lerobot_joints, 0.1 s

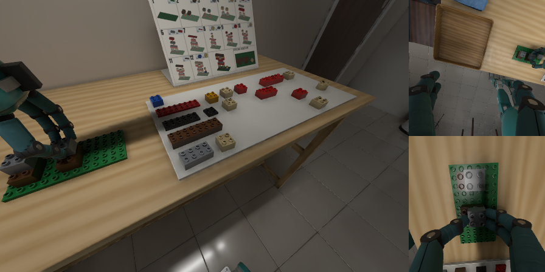R joints 100 22 -90 79 87 -73 91, 465 54 811, 3 -2 -100, 98 -20 4, 25, tips 0 -21 145, 12 21 146, -12 21 147. L joints 106 93 -68 96 -71 106 -60, 440 400 1125, 0 0 -100, 0 -100 0, 126, tips 0 75 145, 12 -74 147, -12 -74 147. Torso joints 455. Base. Head -39 46. Camera 169 -51 1000, 54 -44 -72, -63 -78 0
{"right_j1.pos": 100.4, "right_j2.pos": 21.6, "right_j3.pos": -90.5, "right_j4.pos": 79.5, "right_j5.pos": 87.1, "right_j6.pos": -73.0, "right_j7.pos": 91.3, "right_grip.pos": 20, "right_thumb_x.pos": 0.0, "right_thumb_y.pos": -20.8, "right_thumb_z.pos": 144.6, "right_index_x.pos": 11.5, "right_index_y.pos": 21.4, "right_index_z.pos": 146.3, "right_middle_x.pos": -11.5, "right_middle_y.pos": 21.4, "right_middle_z.pos": 146.5, "left_j1.pos": 106.4, "left_j2.pos": 93.5, "left_j3.pos": -68.3, "left_j4.pos": 95.5, "left_j5.pos": -71.5, "left_j6.pos": 105.6, "left_j7.pos": -60.3, "left_grip.pos": 100, "left_thumb_x.pos": 0.0, "left_thumb_y.pos": 75.1, "left_thumb_z.pos": 145.4, "left_index_x.pos": 11.5, "left_index_y.pos": -74.0, "left_index_z.pos": 146.6, "left_middle_x.pos": -11.5, "left_middle_y.pos": -74.0, "left_middle_z.pos": 146.6, "t1.pos": 455.1, "forward.pos": 0.0, "left.pos": 0.0, "turn_left.pos": 0.0, "pan.pos": -38.9, "tilt.pos": 45.7}

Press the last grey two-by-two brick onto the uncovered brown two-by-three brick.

{"right_j1.pos": 99.7, "right_j2.pos": 21.3, "right_j3.pos": -90.8, "right_j4.pos": 79.0, "right_j5.pos": 86.5, "right_j6.pos": -72.5, "right_j7.pos": 91.2, "right_grip.pos": 8, "right_thumb_x.pos": 0.0, "right_thumb_y.pos": 6.2, "right_thumb_z.pos": 132.5, "right_index_x.pos": 11.5, "right_index_y.pos": -1.5, "right_index_z.pos": 137.5, "right_middle_x.pos": -11.5, "right_middle_y.pos": -1.5, "right_middle_z.pos": 137.6, "left_j1.pos": 106.4, "left_j2.pos": 93.4, "left_j3.pos": -68.3, "left_j4.pos": 95.3, "left_j5.pos": -71.5, "left_j6.pos": 105.7, "left_j7.pos": -60.4, "left_grip.pos": 100, "left_thumb_x.pos": 0.0, "left_thumb_y.pos": 75.1, "left_thumb_z.pos": 145.4, "left_index_x.pos": 11.5, "left_index_y.pos": -74.0, "left_index_z.pos": 146.6, "left_middle_x.pos": -11.5, "left_middle_y.pos": -74.0, "left_middle_z.pos": 146.6, "t1.pos": 454.8, "forward.pos": 0.0, "left.pos": 0.0, "turn_left.pos": 0.0, "pan.pos": -38.8, "tilt.pos": 45.7}
